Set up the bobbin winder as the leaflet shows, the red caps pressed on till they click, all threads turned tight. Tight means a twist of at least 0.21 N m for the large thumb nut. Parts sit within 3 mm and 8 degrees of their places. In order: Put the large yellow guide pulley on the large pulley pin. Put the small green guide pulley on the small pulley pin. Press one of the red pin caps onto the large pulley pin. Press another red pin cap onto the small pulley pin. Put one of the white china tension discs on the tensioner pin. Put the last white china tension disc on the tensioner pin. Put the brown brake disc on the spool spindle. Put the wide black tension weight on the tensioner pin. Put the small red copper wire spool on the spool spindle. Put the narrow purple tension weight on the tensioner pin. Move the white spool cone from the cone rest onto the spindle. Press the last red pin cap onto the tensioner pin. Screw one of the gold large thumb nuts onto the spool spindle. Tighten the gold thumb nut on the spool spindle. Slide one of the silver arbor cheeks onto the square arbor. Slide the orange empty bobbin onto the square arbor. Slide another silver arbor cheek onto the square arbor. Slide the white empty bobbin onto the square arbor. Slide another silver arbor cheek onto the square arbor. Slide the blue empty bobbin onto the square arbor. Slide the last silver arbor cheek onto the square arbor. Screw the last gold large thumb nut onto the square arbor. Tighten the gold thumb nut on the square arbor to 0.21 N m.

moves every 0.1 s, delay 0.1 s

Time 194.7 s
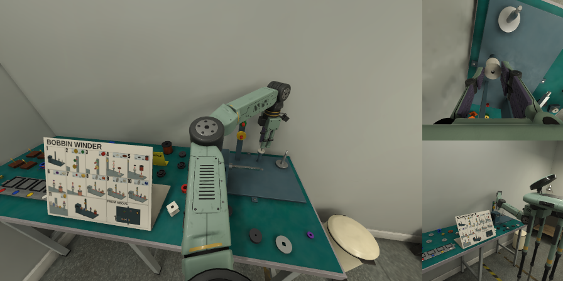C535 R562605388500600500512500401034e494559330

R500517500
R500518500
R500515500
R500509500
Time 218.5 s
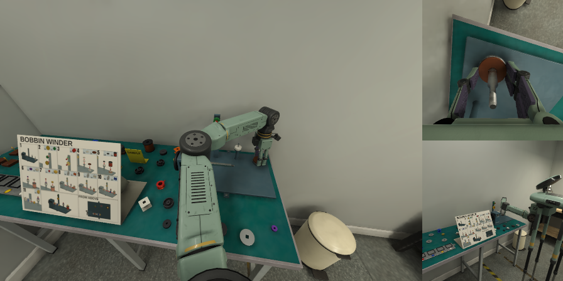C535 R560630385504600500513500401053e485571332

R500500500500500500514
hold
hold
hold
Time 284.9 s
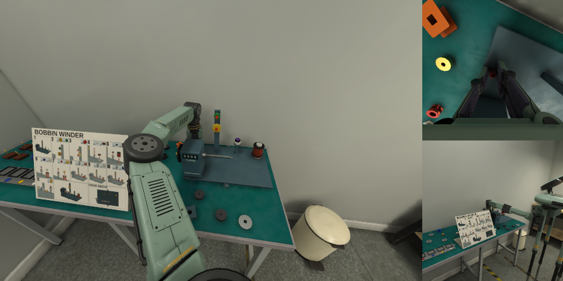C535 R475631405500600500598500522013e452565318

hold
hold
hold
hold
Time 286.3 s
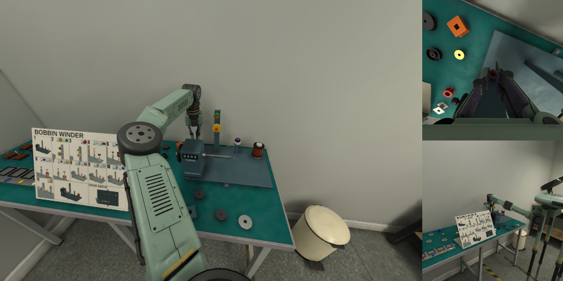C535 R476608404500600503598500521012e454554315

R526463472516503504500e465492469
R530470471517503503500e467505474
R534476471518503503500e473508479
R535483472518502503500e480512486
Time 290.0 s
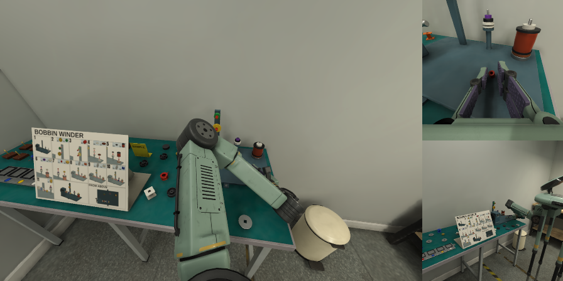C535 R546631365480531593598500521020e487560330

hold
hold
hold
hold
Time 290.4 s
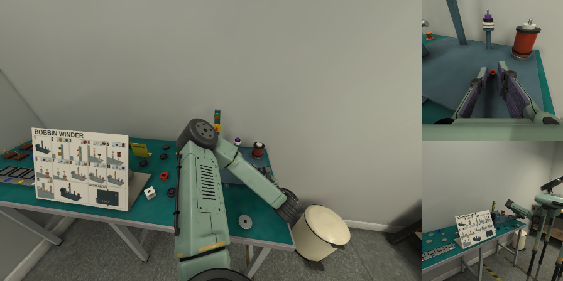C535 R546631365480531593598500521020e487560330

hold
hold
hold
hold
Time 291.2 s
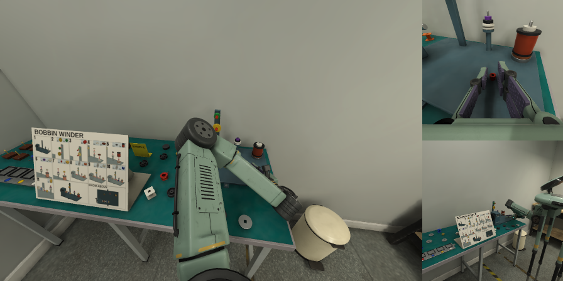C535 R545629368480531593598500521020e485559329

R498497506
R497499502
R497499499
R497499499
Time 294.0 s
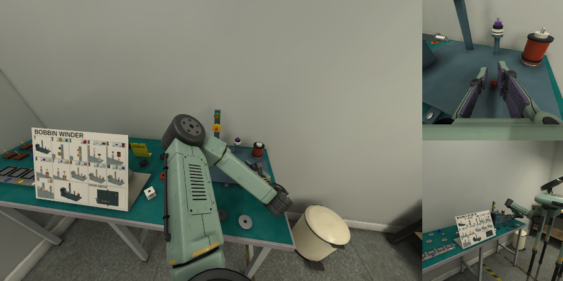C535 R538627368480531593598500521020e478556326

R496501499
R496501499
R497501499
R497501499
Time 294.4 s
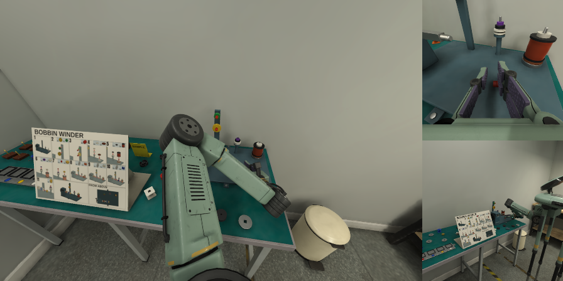C535 R536627368480531593598500521020e477555326

hold
hold
hold
R500491500500501500500
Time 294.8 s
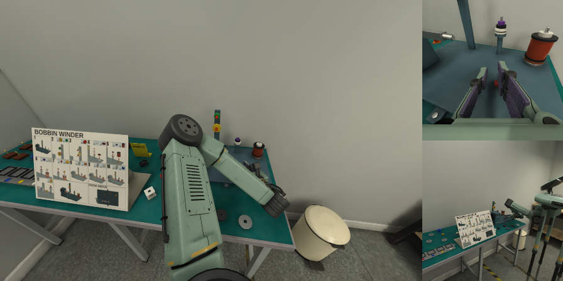C535 R535628368480531593598500521020e476555326

R501483500499502501504e495482492
R502481501496506503500e489475487
R504486501492510506500e479481485
R504493501490513507500e468495486
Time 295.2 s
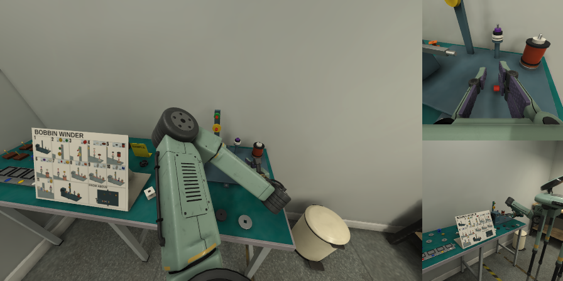C535 R536622368486535592599505513024e472548322

R504497500489514508500e463506487
R504499500489514508500e463513488
R504499501489514508500e465515488
R504499501489514508500e467519489
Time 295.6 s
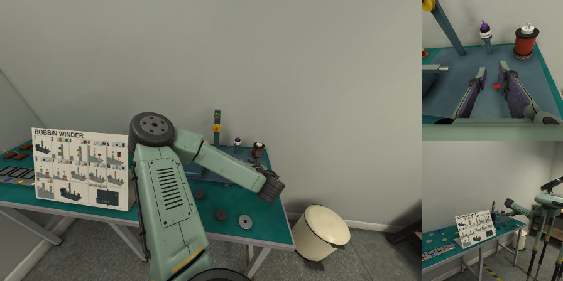C535 R538620368499549587598517492024e457552316

R504499501489514507500e470517489
R503500501489514507500e478507488
R503499501489514508500e483504490
R502499500489514508500e485505491
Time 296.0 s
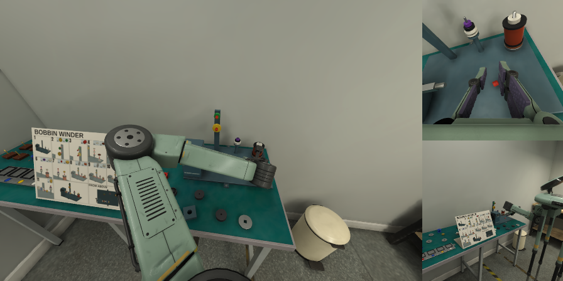C535 R539620368509563577592524470024e448556312

R502499500489514507500
R502499501489514507500e493498493
R502498501489514508500e494507498
R501499501488514508500
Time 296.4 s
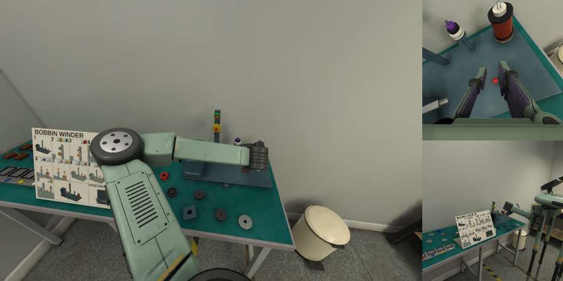C535 R540620368515575564581527448024e444557310

R501500501488514508500
R501499501489514508500
R501499500489514508500
R500500501488514508500
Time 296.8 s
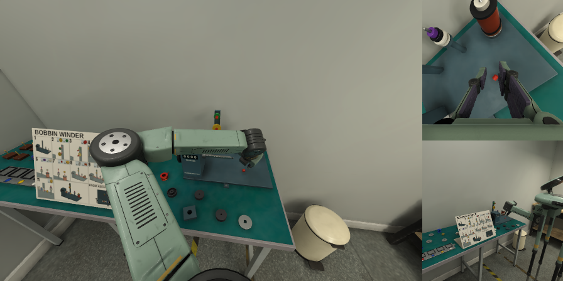C535 R541619369517586547566525429024e445556310

R500500501488514508500
R500499501488513508500
R500499501488513508500
R500499501489514508500
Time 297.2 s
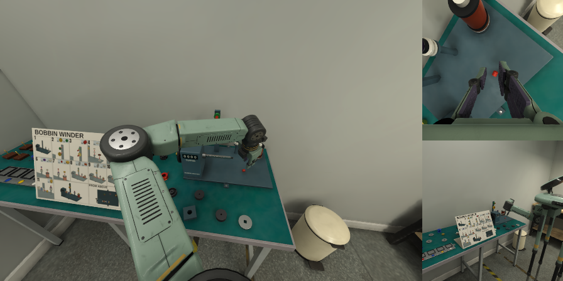C535 R541619369514595528548518414024e450556314

R499500501489514508500
R499500501488514508500
R499500501489513508500
R499504501490512508500
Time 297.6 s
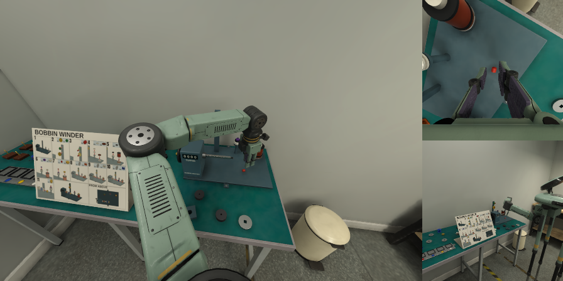C535 R540619369507599510528507404024e457557319

R499508501491511507500
R500514501493508505500
R500516500
R500512500499501501500
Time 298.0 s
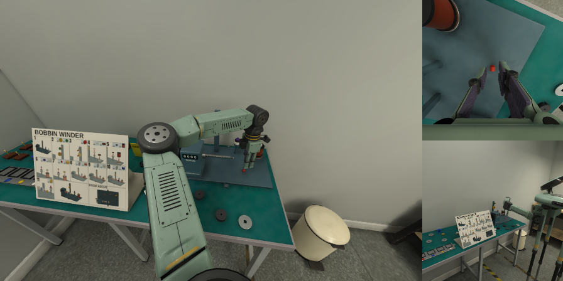C535 R540624370501600499517499401024e463560322

hold
hold
hold
R500506500501501500500
R500512500501503500500
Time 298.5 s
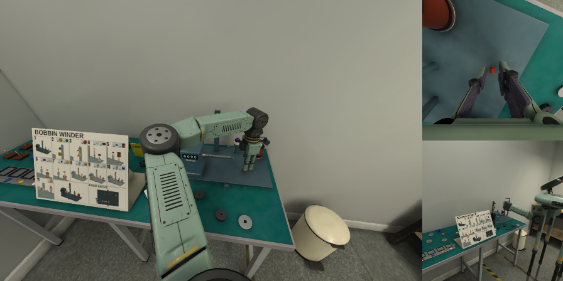C535 R540625370500600499517499401024e463561323

R499516499
R500516500500502500500
R500513500
R500509500
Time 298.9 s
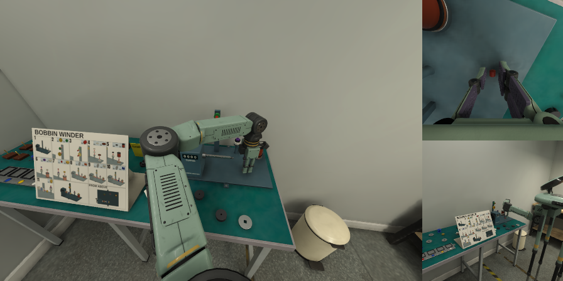C535 R540631370500600500514500401024e462563323

hold
hold
hold
R500500500500500500485
hold
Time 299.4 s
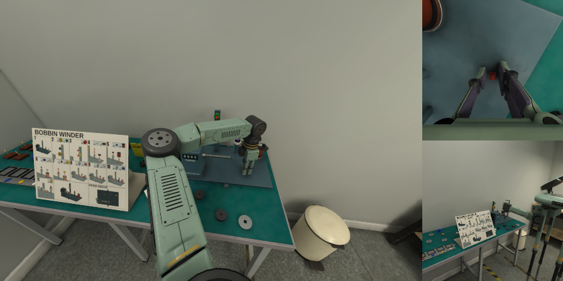C535 R540633370500600500513500401024e462564323

hold
hold
hold
hold
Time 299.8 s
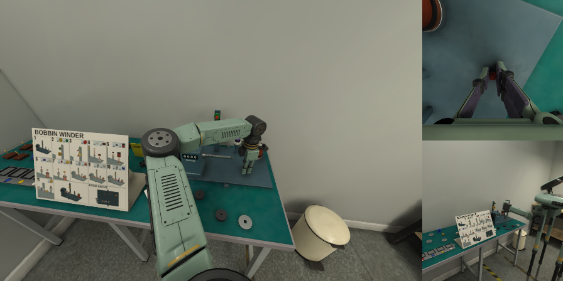C535 R540633370500600500513500401013e462564323

R500500500500500500495
hold
hold
hold
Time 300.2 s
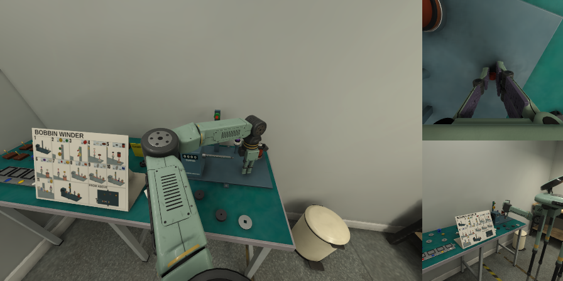C535 R540633370500600500513500401013e462564323

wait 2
R500490500
R500481501501499500500
R501473503504496497500
R502474505507492494500
R501481507510488492500
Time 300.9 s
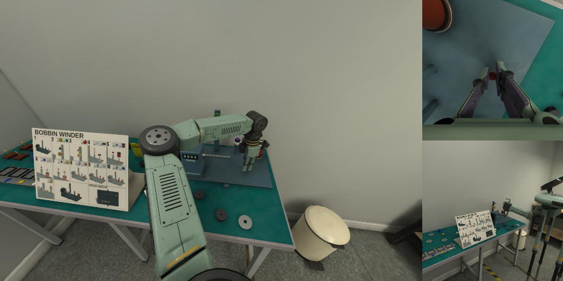C535 R540625370503600504517503402013e460560321

R502489508511487491500
R502495509512487490500e481501489
R502495509512487490500e481502489
R501495509512487491500e484500490
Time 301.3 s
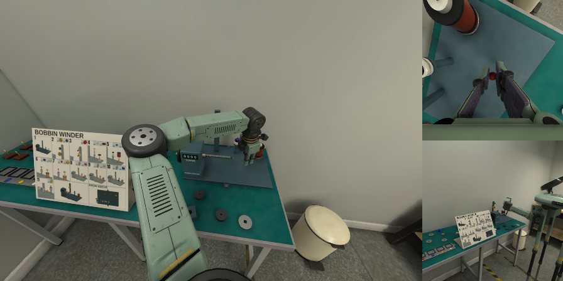C535 R541620374513597521536515408013e453559317

R501494509512487491500
R501494508512487492500
R500494508512487492500
R500494508513487492500
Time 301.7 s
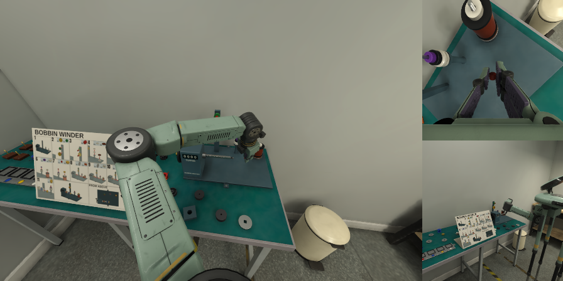C535 R541618377519590540555525420013e448558313

R499493508513487493500
R499492507513487493500
R499492507513486493500
R499492507513486494500
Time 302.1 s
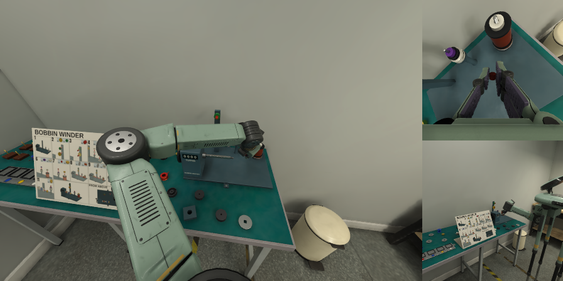C535 R541615380519580557569531435013e446557311

R499492507513487494500
R498492507514487494500
R498492507514486494500
R499491507514486494500
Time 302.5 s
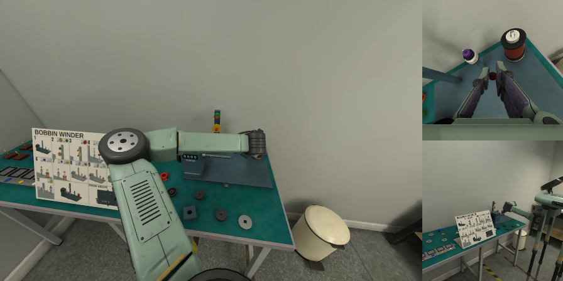C535 R540612384512564576584534459013e448559313

R499491507513486494500
R498492507513486494500
R497492507514486494500
R498492507514486495500
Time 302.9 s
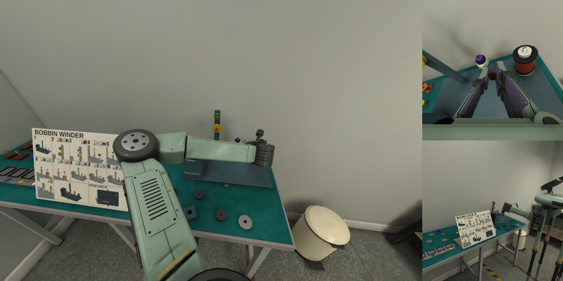C535 R540608386500548588593532483013e453562318

R498492506514487495500
R498491506513487494500e522502512
R497491506513486494500e527493511
R497491508514486494500e529488510
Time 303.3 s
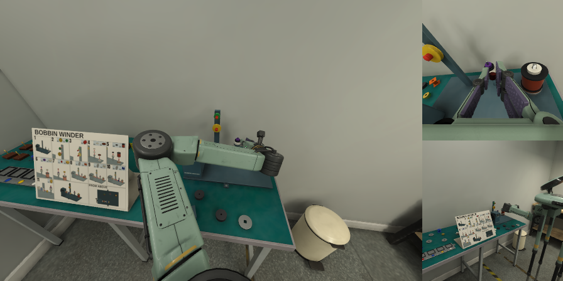C535 R539605389486531594597525507013e462563323

R497491510514487494500e530485508
R496490514515488494500e530481506
R495490516515489494500e527488506
R494494519514490493500e525498507
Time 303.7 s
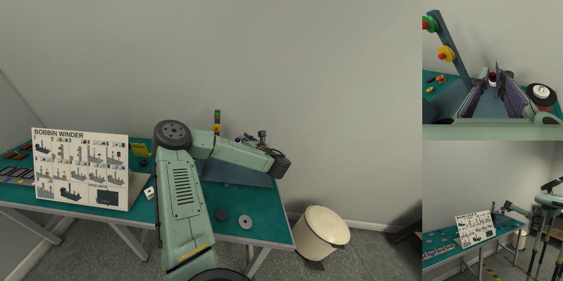C535 R537600394471512595595513528013e474557326

R493499520513491494500e523499506
R494506517509494496500e520497504
R495510512505497498500e515496502
R497509506e508498501
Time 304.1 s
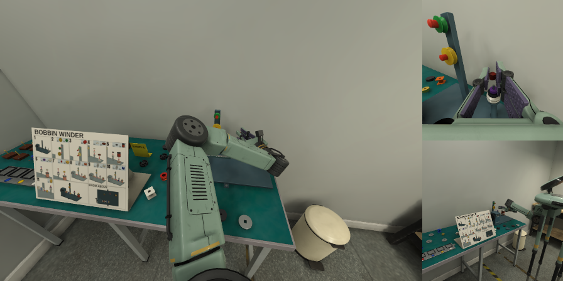C535 R535600401461500592592501539013e481557327

R499504502
hold
hold
hold
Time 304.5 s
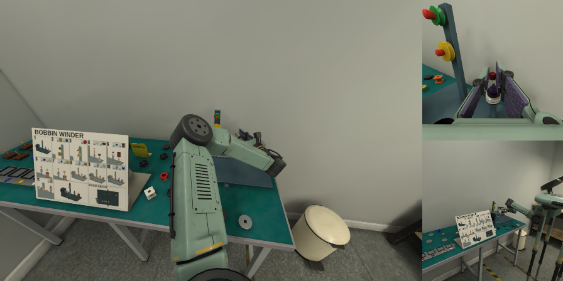C535 R534602402460500592592500540013e483556328

R500502500
R501505500
R502506500
R502505500
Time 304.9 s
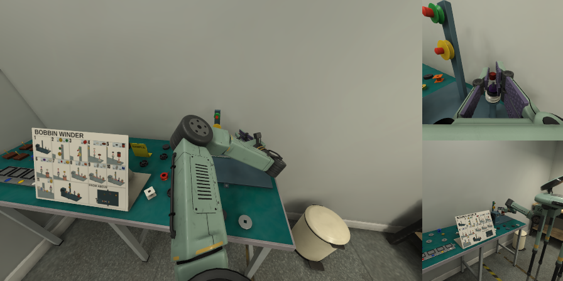C535 R535604402461500592592500539013e484557328

R500504500
R500504501
R500504501
R500504500
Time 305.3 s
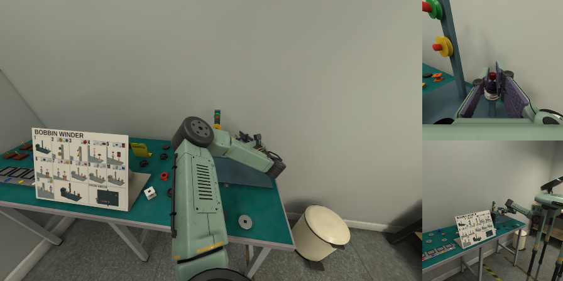C535 R535605403461500592592500539013e484558329

R499503500
R500502500
hold
hold
R500500500500500500512
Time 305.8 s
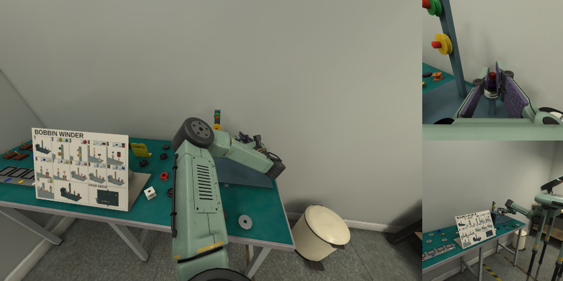C535 R535606402460500592592500540013e484559329

hold
hold
hold
hold
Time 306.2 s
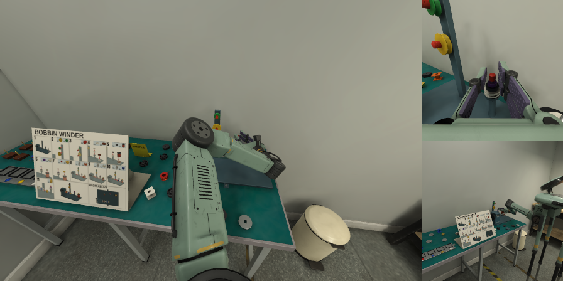C535 R535607403461500592592500539025e484559329

hold
R500498500
R500490500
R500482500499499499500
R500478500496498496500
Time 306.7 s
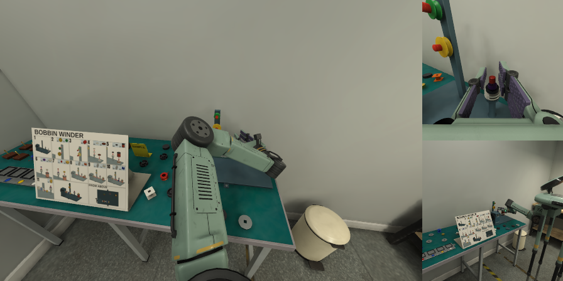C535 R535604402460500592592500540025e484558328

R501479501492498493500
R501485502489497491500
R500491502487495489500
R500495502486495488500
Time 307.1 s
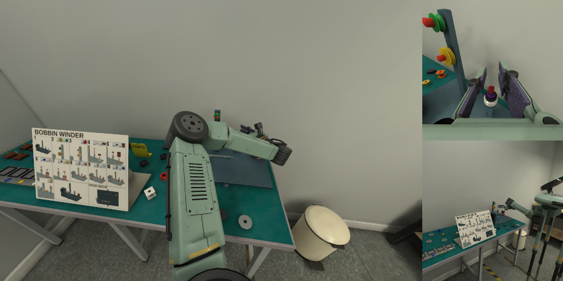C535 R535596403457519588589495545025e480553326

R499496502486495488500
R499496501485496488500e493497497
R499496501485496488500
R498497501485497488500
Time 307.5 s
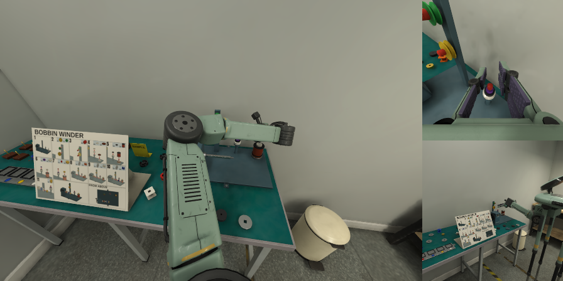C535 R535594404457544579585490552025e477552325

R498499501485497488500
R498499501485497489500
R499499501486496489500
R499499501485496489500
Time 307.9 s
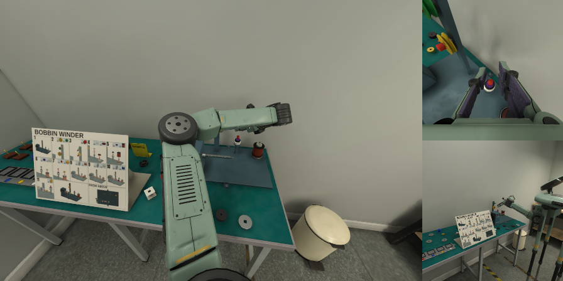C535 R534594404462564567581488558025e475553325

R499500501485496489500
R499501501485495489500
R500502501485495489500
R501502501485495489500
